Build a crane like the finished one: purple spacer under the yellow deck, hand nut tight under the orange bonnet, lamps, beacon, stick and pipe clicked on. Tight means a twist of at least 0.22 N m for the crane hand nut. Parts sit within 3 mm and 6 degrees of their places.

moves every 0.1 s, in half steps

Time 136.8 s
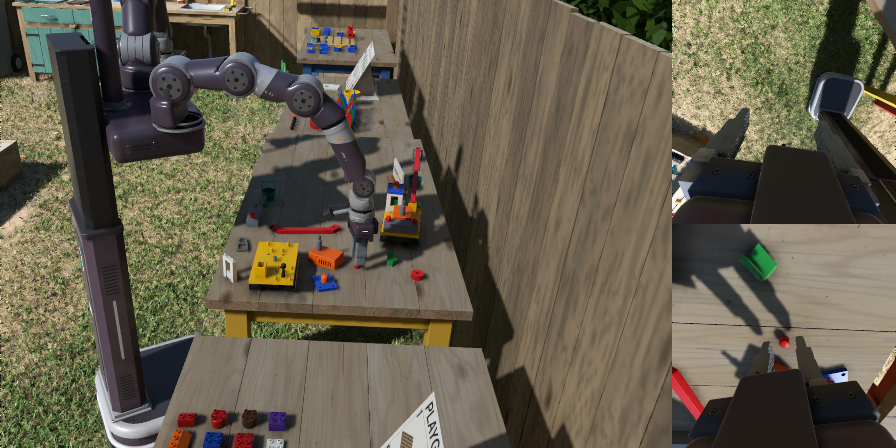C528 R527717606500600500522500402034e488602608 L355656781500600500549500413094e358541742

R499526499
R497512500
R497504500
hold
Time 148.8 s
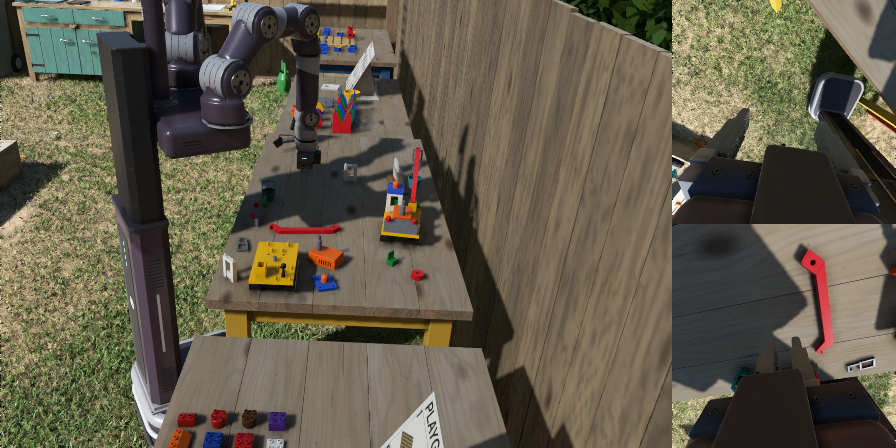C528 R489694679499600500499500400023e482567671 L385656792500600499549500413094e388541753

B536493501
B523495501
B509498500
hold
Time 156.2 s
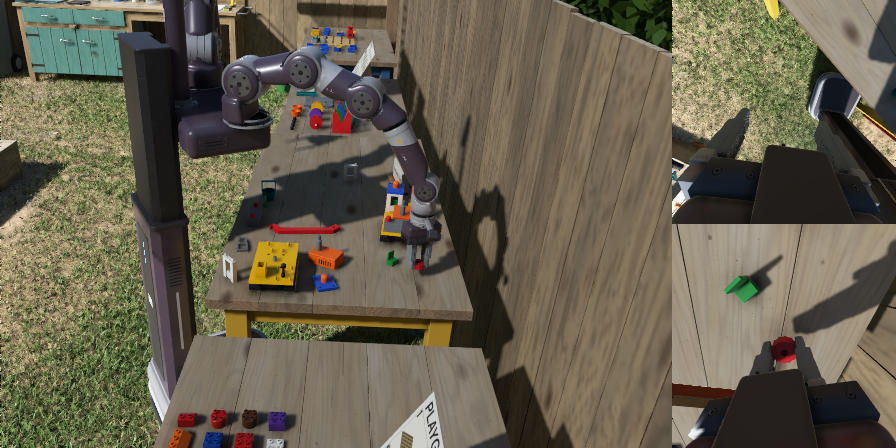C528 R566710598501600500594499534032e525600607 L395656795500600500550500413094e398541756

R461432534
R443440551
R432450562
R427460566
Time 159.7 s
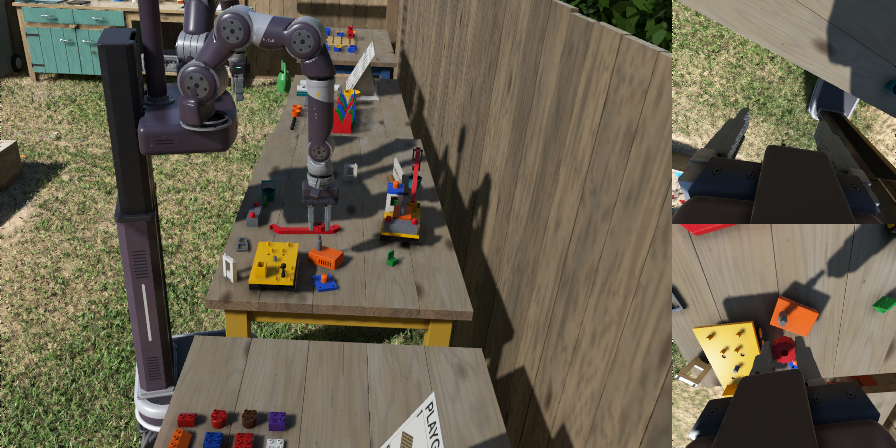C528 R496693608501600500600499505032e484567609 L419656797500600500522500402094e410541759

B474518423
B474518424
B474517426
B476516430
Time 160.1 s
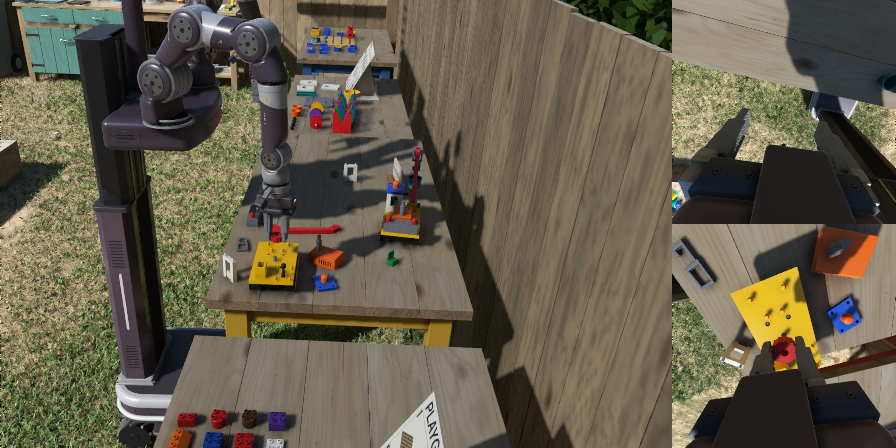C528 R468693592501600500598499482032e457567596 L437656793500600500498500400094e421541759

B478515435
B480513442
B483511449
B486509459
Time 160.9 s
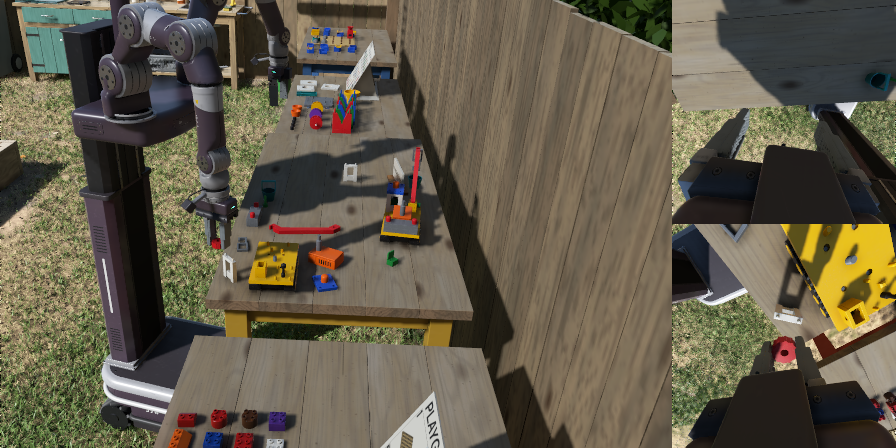C528 R435693582501600500591499458032e426567589 L455656785500600500474500404094e431541756

hold
hold
hold
hold
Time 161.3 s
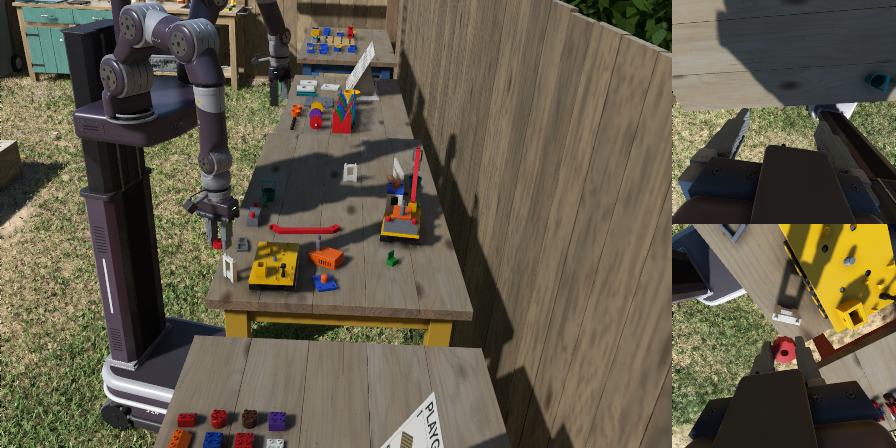C528 R436693582500600500591500458032e427567589 L456656785500600500474500403094e431541756

R497480500
R503462500500498500500
R525464506500486500500
R552478514500472500500
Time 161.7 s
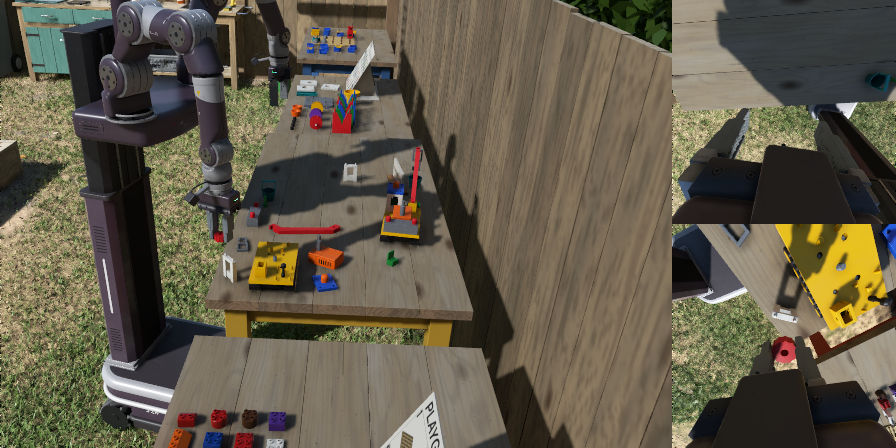C528 R439687583501600499593499462032e426562591 L455656785500600500474500403094e431541756

R573490519501460501500
R586500521501450501500
R589510521501448499500
R586516521501448499500
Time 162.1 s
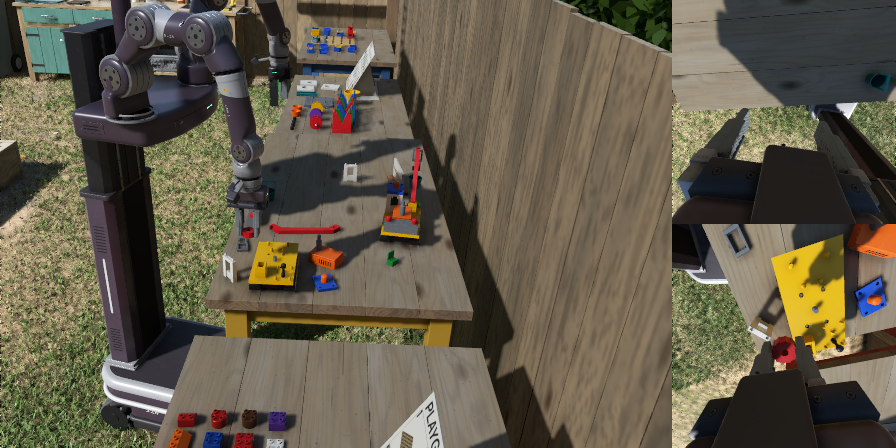C528 R457687587499600500600501497032e434565598 L456656785500600500474500403094e431541756

R572526518501454499500
R555536514500462497500
R532538508502478496500
R513534502500490497500
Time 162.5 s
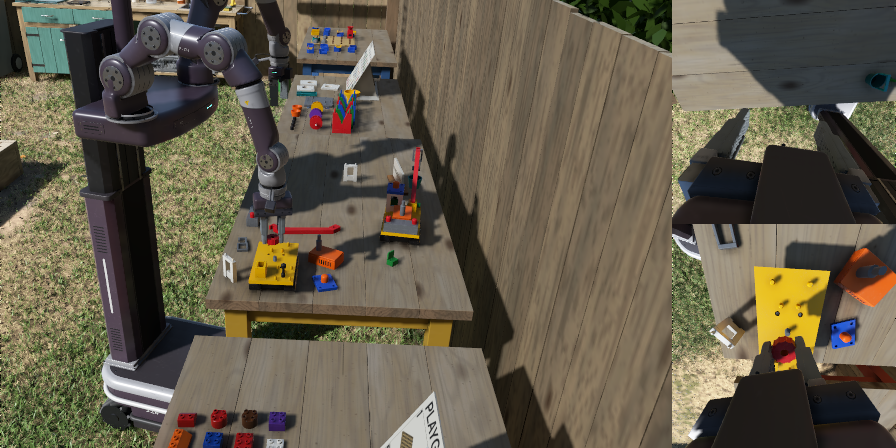C528 R469695591499600500597501524032e441575601 L456656785500600500474500404094e431541756

R503520497
hold
hold
hold
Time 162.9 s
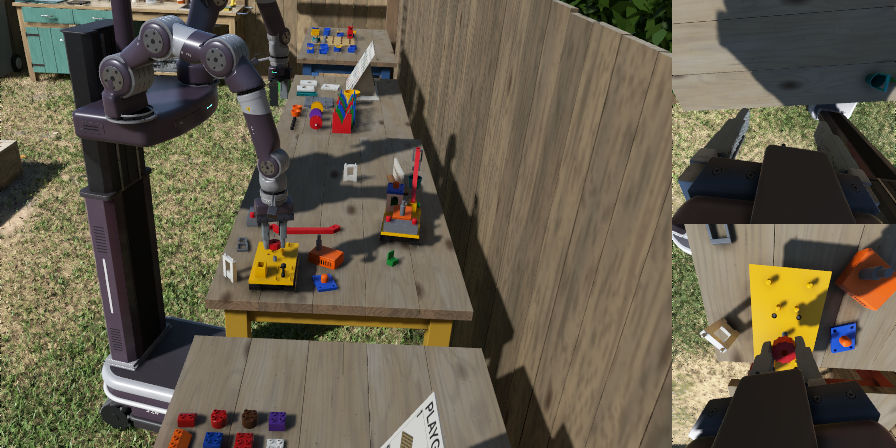C528 R470697590500600500597500526032e441577601 L456656785500600500474500403094e431541756

hold
hold
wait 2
R499514499503500500500
R500528497
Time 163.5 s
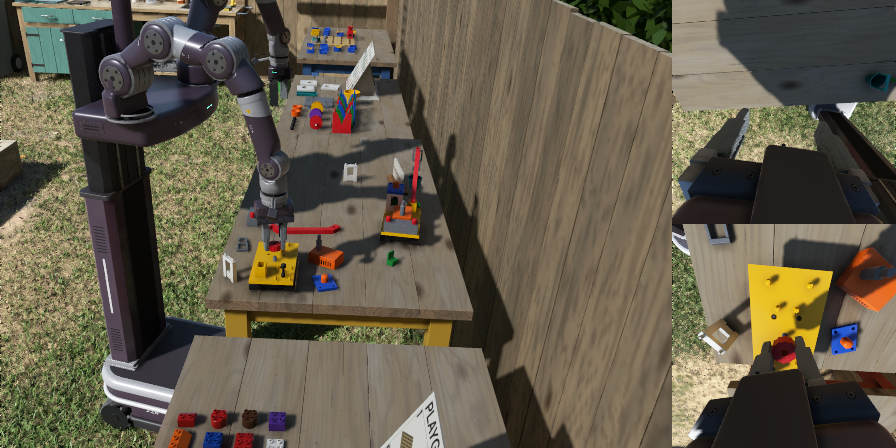C528 R470700590500600501597500525032e442578601 L456656785500600500474500403094e431541756

R500526497
R499518499
R497508500
hold
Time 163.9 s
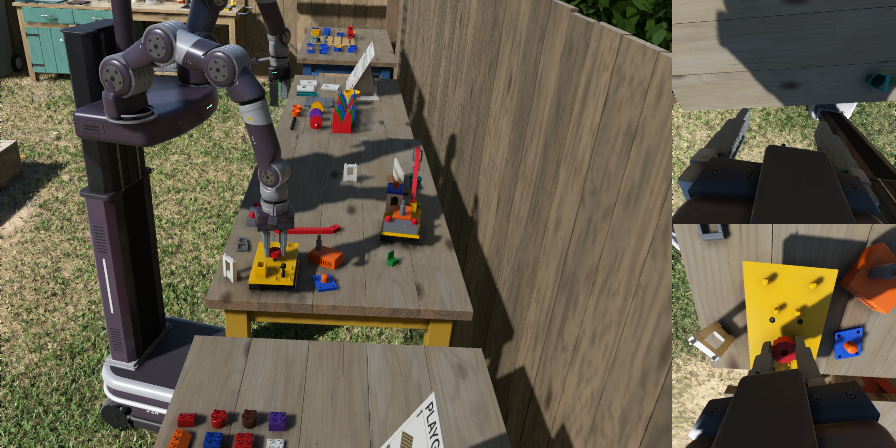C528 R470703590500600501597500526032e443583600 L456656785500600500474500403094e431541756

hold
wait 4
R499502499
R499506499
R499508499
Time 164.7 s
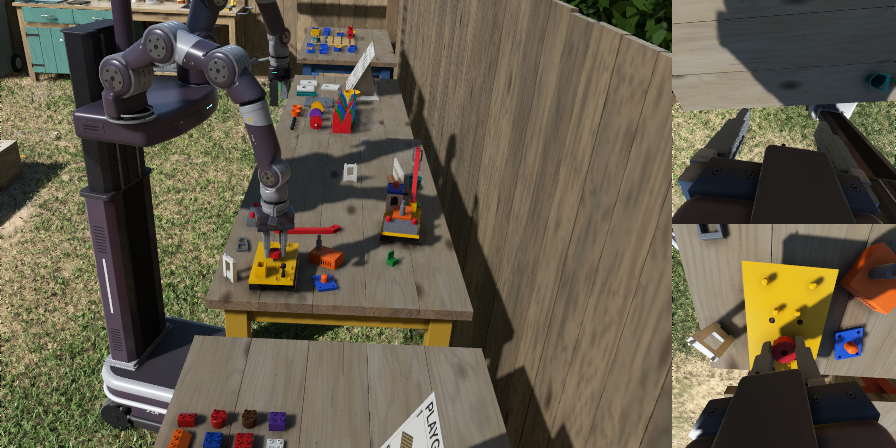C528 R470704590500600501597500526032e443583600 L456656785500600500474500403094e431541756

R499508499
hold
hold
hold
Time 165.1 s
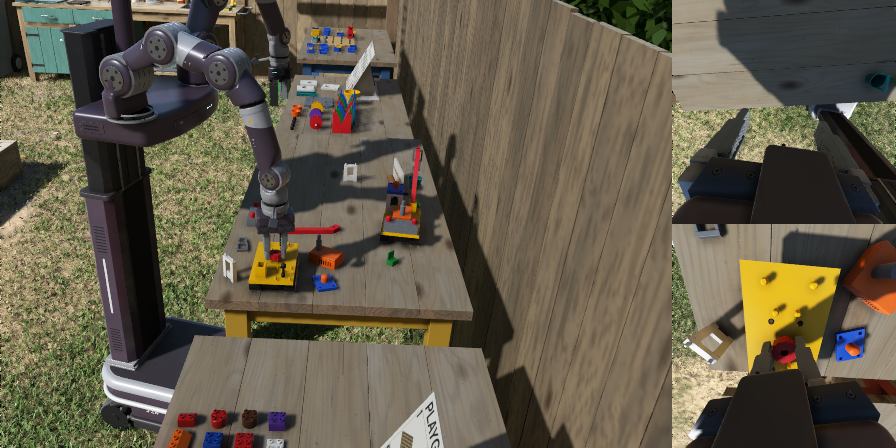C528 R471705590500600501597500526032e443584600 L456656785500600500474500403094e431541756

R499504499
R499506499
R499506499
R497506500
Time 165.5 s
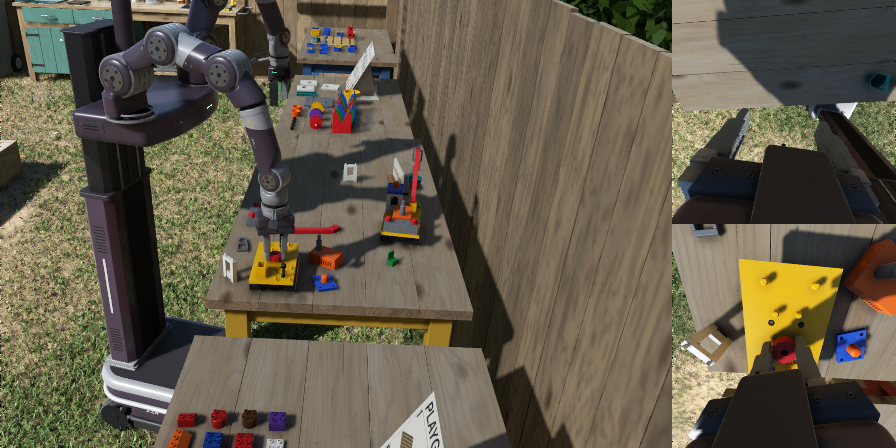C528 R471706590500600500597500525032e443585600 L456656785500600500474500403094e431541756

R499506499500498500500
hold
hold
R499506499500544500500
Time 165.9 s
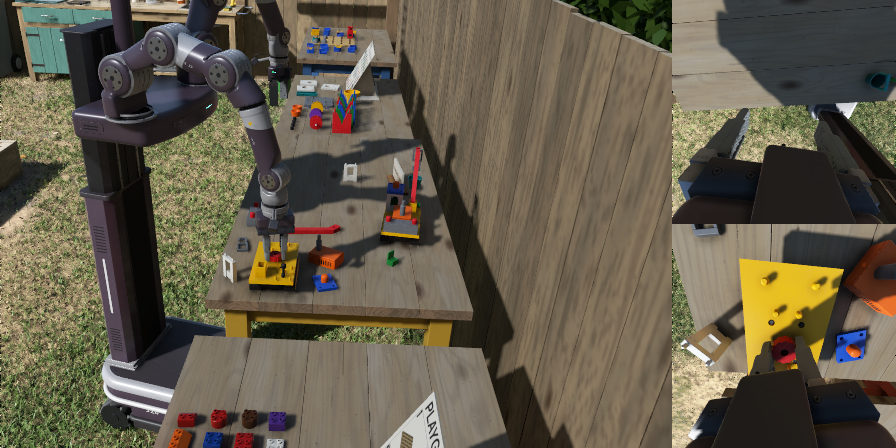C528 R471706590500600500598500522032e443586600 L455656785500600500474500404094e431541756

R499506499500588500500
R497506497500602500500
R497506497501602501500
R497506497500604503500
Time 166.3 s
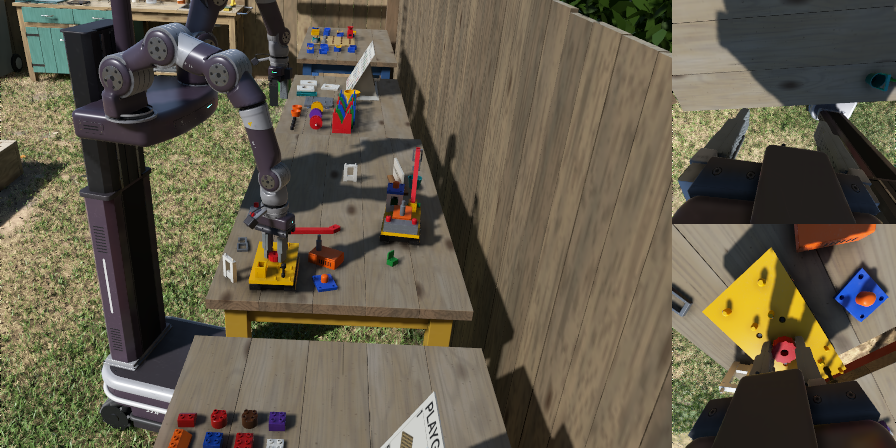C528 R471706590500600500586500448032e443586600 L456656785500600500474500403094e431541756

R496506498500604503500
R496506498501604501500
R497504500500604503500
R497504500500604503500
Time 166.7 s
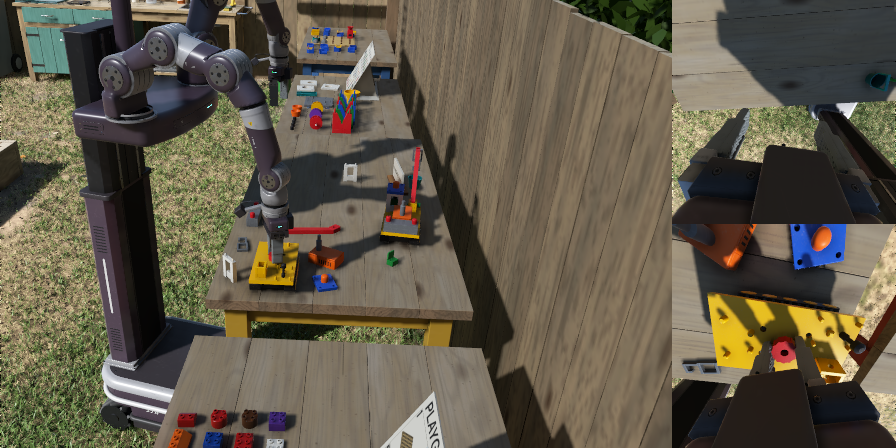C528 R471706590500600500524500403032e443586600 L456656785500600500474500404094e431541756

R496504498501604501500
R496504498501604501500
R496504498501604501500
R497504500501604501500
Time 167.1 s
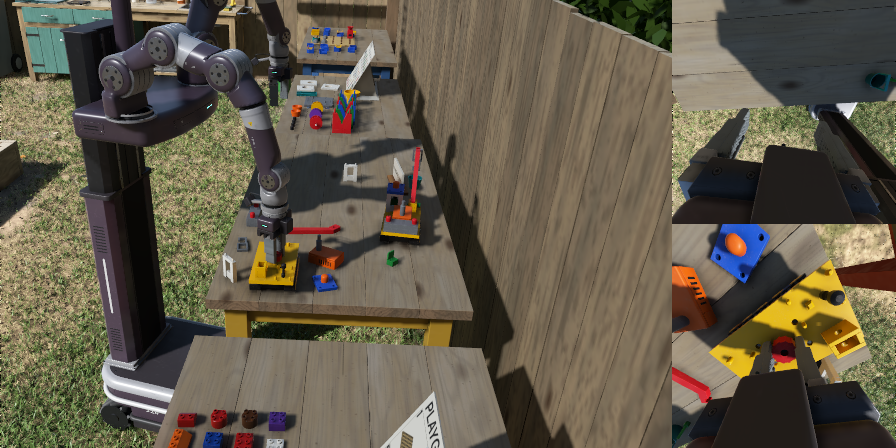C528 R471706590501600500448500415032e443585600 L456656785500600500474500403094e431541756

R497504500503604503500
R497504500501602501500
R497504500501602501500
R497504500501604501500
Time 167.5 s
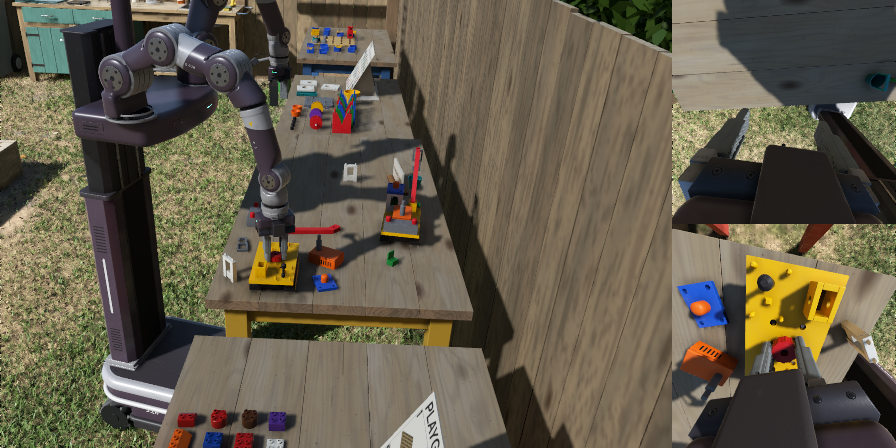C528 R471706590500600500403500476032e443586600 L456656785500600500474500403094e431541756

R497504500501604501500
R497504500501604501500
R497504500501604501500
R497504500501604501500
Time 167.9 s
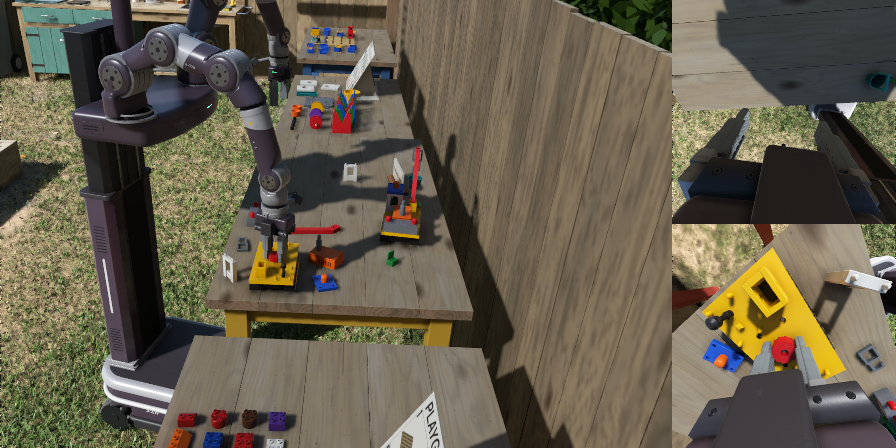C528 R471706590500600500414500551032e444586600 L456656785500600500474500403094e431541756

R497504500501604501500
R497504500501604501500
R497504500501604501500
R497504500501604501500
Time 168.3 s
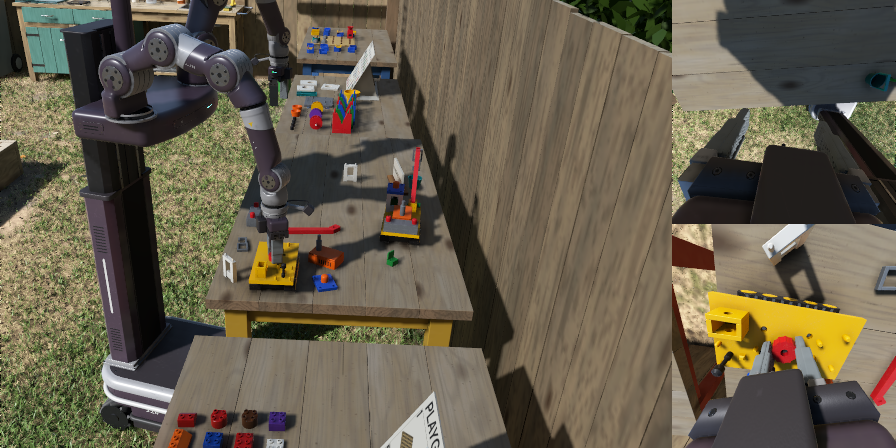C528 R471706590500600500475500597032e444586600 L456656785500600500474500403094e431541756

R497504500501598501500
R497504500501560501500
R497504500501520501500
hold
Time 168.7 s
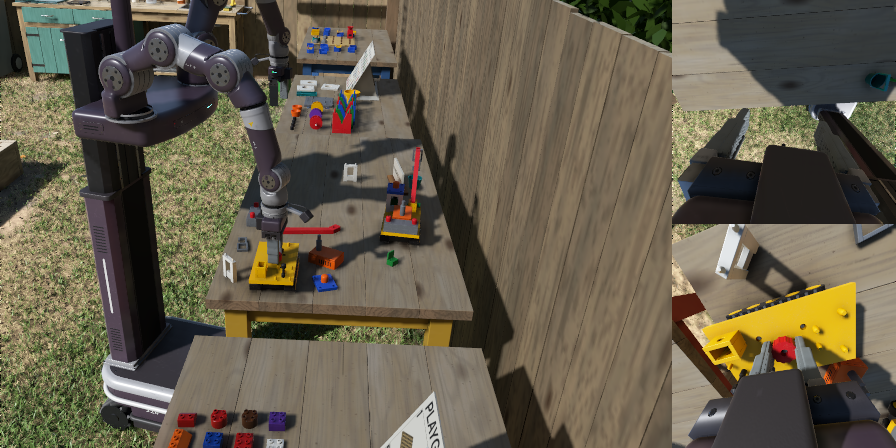C528 R471706590500600500511500599032e444586600 L456656785500600500474500403094e431541756

hold
R497502500
R497500500501502501514
hold
hold
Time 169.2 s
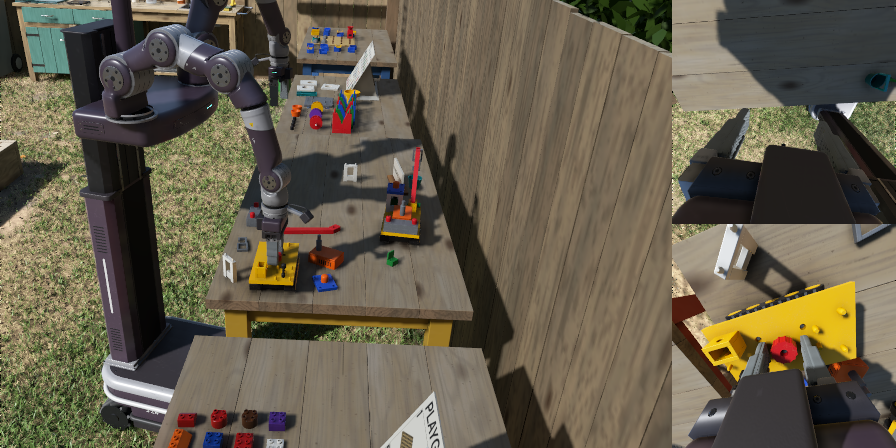C528 R471707590499600500512500599046e444586600 L456656785500600500474500403094e431541756

hold
R496496498501492499500
R499498499501454499500
R499500499500414500500
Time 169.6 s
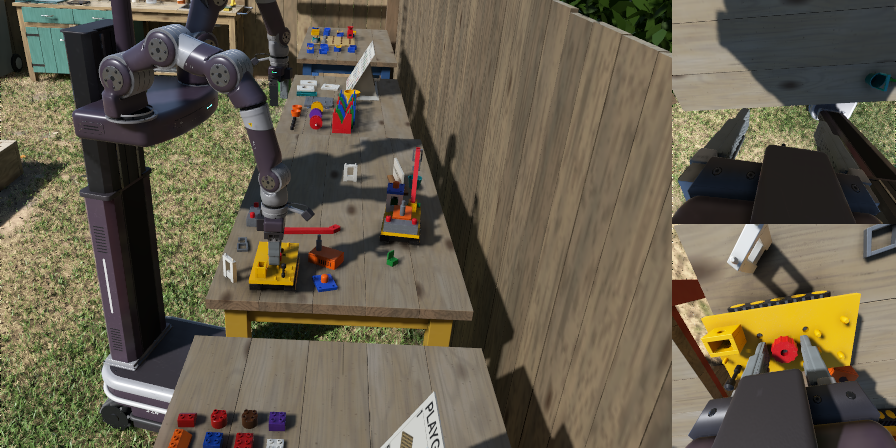C528 R471706590500600501488499599046e444586600 L456656785500600500474500403094e431541756

R497500500500396500500
R497498500501392499500
R499498499501392499500
R499498499501394499500
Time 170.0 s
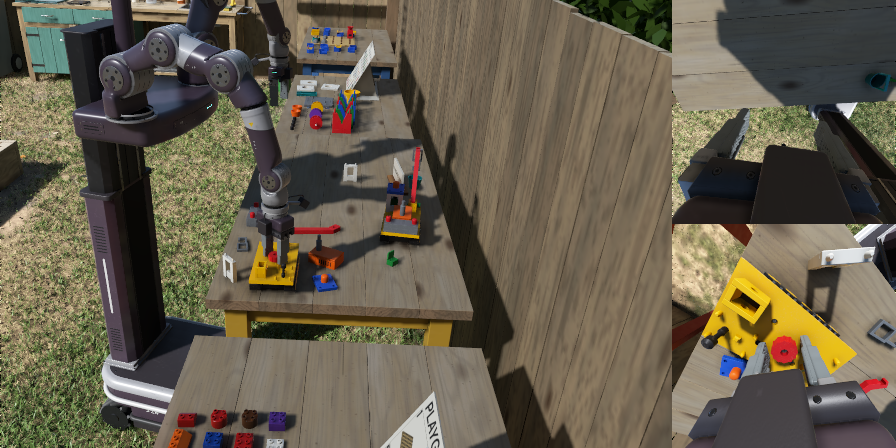C528 R471706590500600500419499559046e444586600 L456656785500600500474500403094e431541756

R497500500501394499500
R499500499501392499500
R499498499501394499500
R499498499500394497500
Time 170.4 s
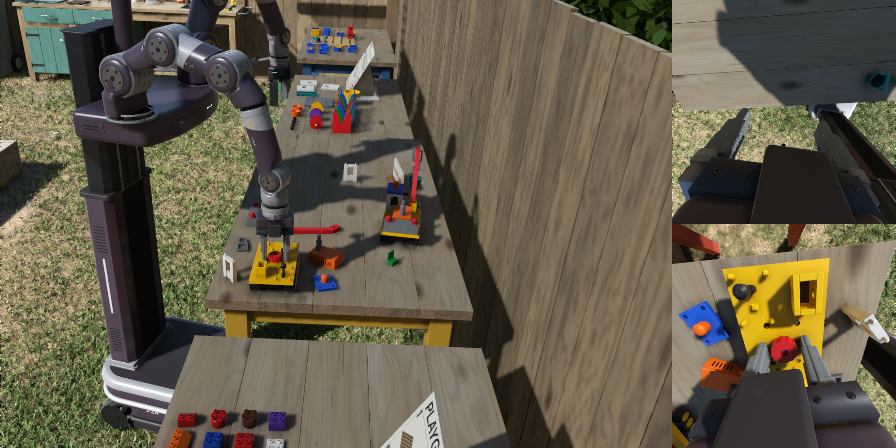C528 R471706590500600501402500481046e443586600 L456656785500600500474500403094e431541756

R499498499500392497500
R497498500500392500500
R497500500500394500500
R499500499500392500500
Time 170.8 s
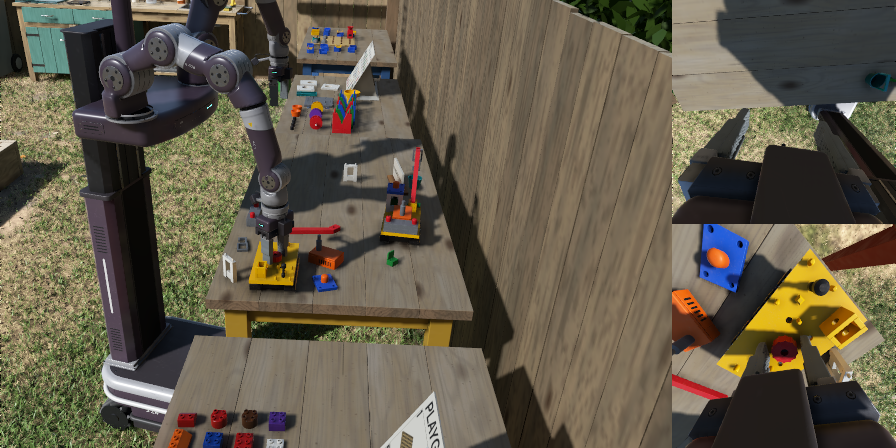C528 R471706590500600500447500415046e443586600 L456656785500600500474500403094e431541756

R497498497500392500500
R497498500501394499500
R497500500501394499500
R499500499501392499500
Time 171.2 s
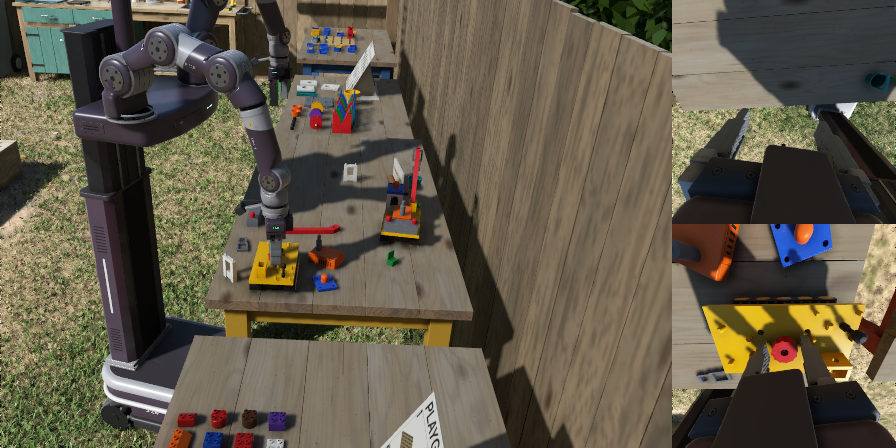C528 R471706590500600501526501404046e443586600 L456656785500600500474500403094e431541756

R497498500500392500500
R497498500499394499500
R497498500500394497500
R497500497501392499500
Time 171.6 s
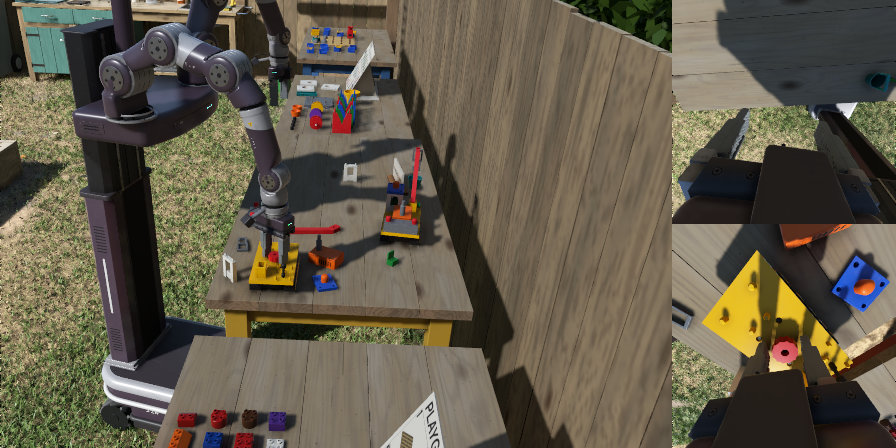C528 R471706590500600500589500454046e443586600 L456656785500600500474500403094e431541756

R497500497500392500500
R499498499500394500500
R499498499501392499500
R499498499501392499500
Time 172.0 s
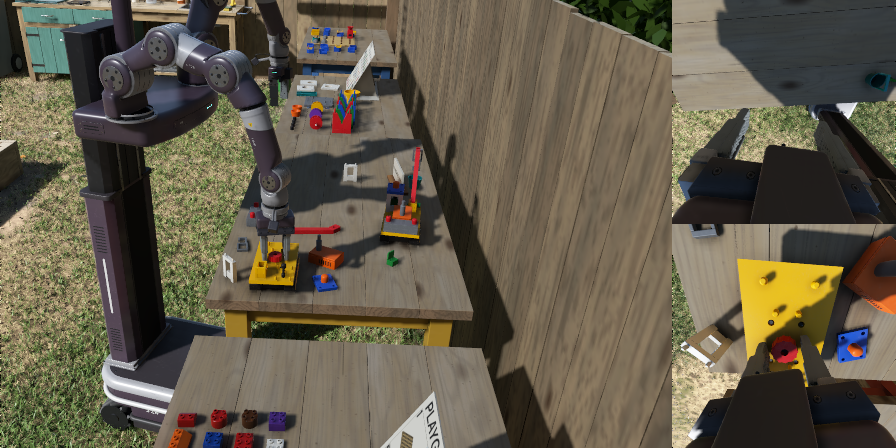C528 R471706590499600501594500534046e443586600 L456656785500600500474500403094e431541756

R497498500500394497500
R497498500500402497500
R499498499500438500500
R499498499500478500500
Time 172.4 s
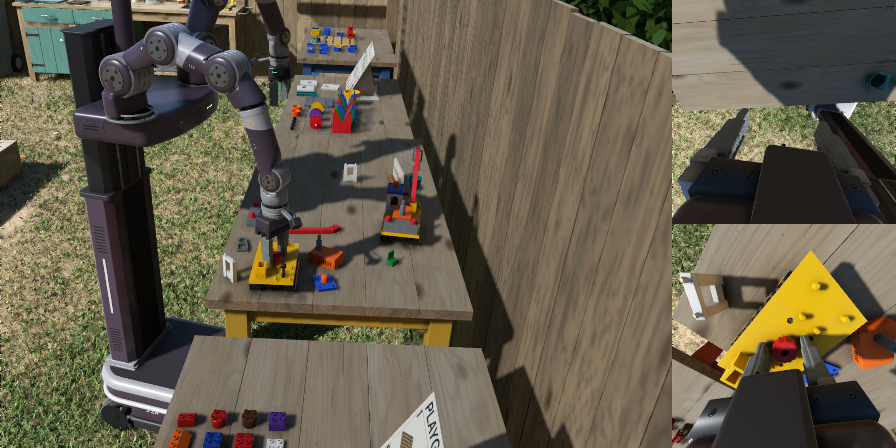C528 R471706590500600500560500580046e443586600 L456656785500600500474500403094e431541756

hold
R499500499500502500460
R499500499500502500460
R499498499500500500466
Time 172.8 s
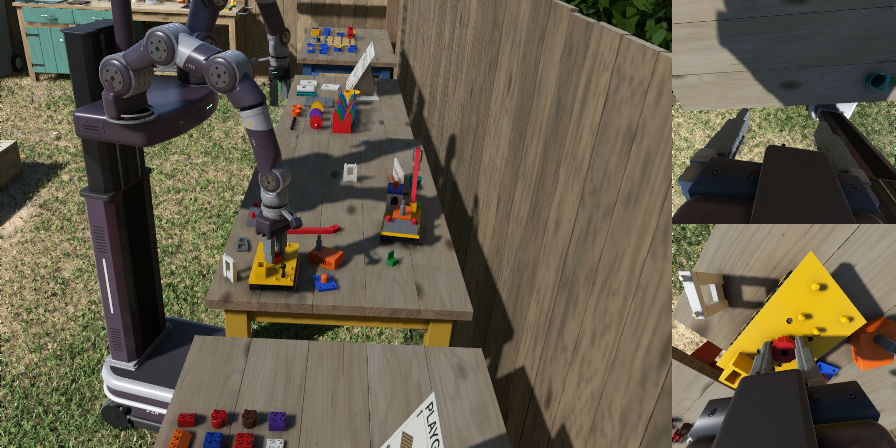C528 R471706590499600500560500580032e443586600 L456656785500600500474500403094e431541756

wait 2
R497502500
R497506500501508499500
R497506500500546500500
R499506499500586500500
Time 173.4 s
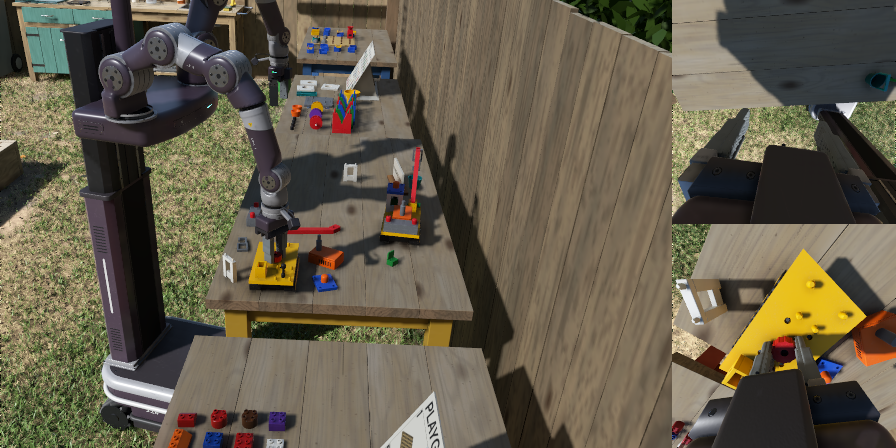C528 R471706590500600500571500570032e443586600 L455656785500600500474500403094e431541756

R497506500500604500500
R497506500500608500500
R497506500500608500500
R497506500499610501500
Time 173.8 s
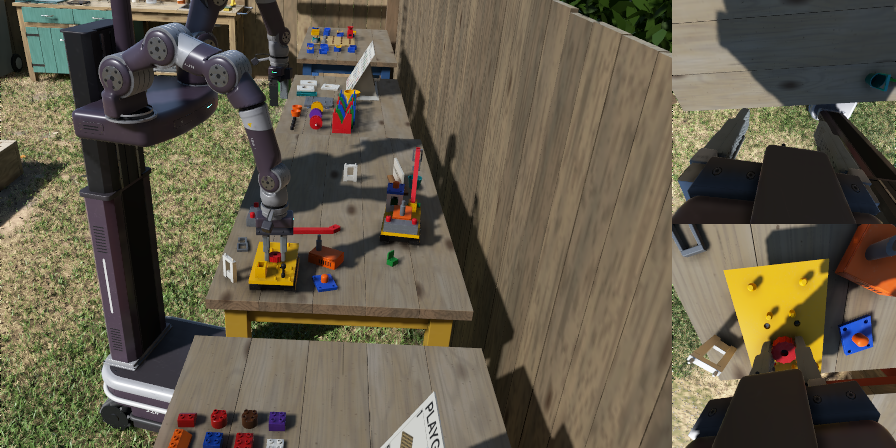C528 R471707590500600500600500498032e443586600 L456656785500600500474500404094e431541756

R497506500500610503500
R497506500500608503500
R497506500500610503500
R496506498500610503500
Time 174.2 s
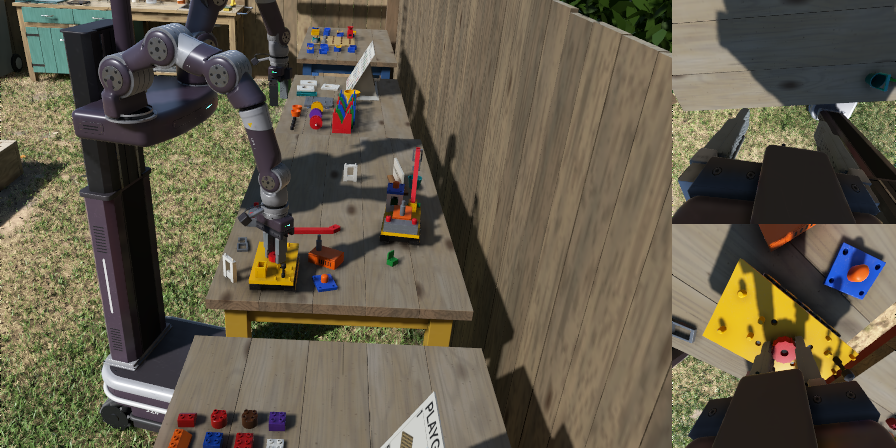C528 R471707590500600500566500425032e443586600 L455656785500600500474500403094e431541756

R496506498500608503500
R496506498501608501500
R497506500501610501500
R497506500501608501500
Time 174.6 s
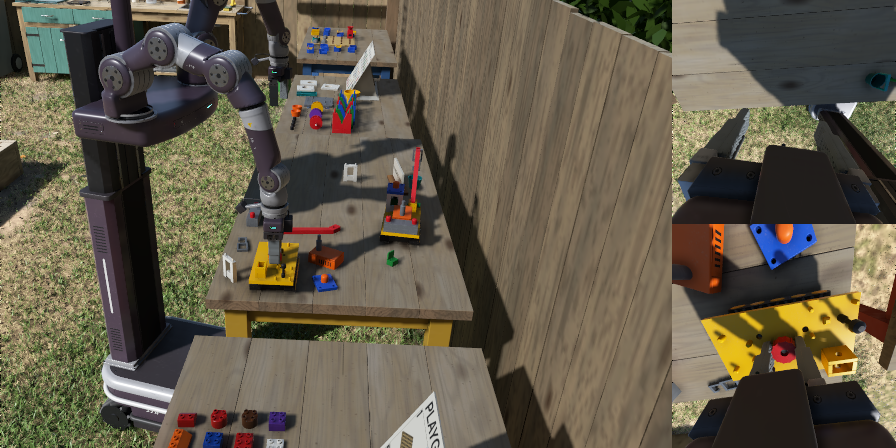C528 R471707590501600500490500400032e443586600 L455656785500600500474500403094e431541756

R497506500503608503500
R497506500503610503500
R497504500501610501500
R497504500501608501500
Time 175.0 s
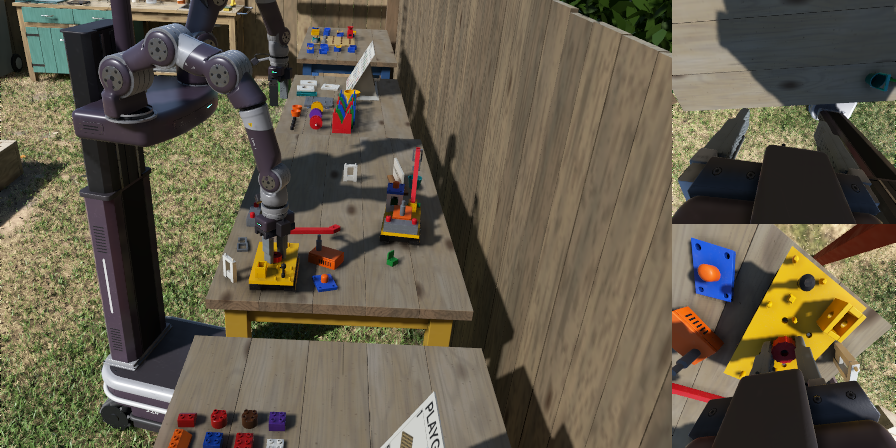C528 R471707590500600500420500440032e443586600 L456656785500600500474500403094e431541756

R497504500501608501500
R497504500501608501500
R497504500501608501500
R497504500501610501500
